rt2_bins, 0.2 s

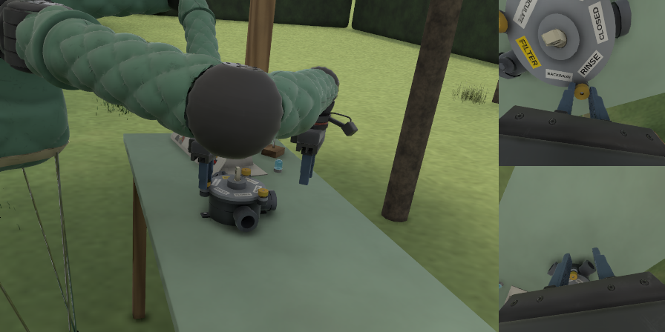R 570 -526 182, 0 0 -100, -81 -58 0, 40. L 447 -295 99, 0 0 -100, -79 -61 0, 26. Base. Camera -204 -1248 596, 60 72 -36, 79 -61 9

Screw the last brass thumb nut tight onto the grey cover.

0 128 128 128 128 128 128 163 128 128 128 128 129 43 216 128 128 128
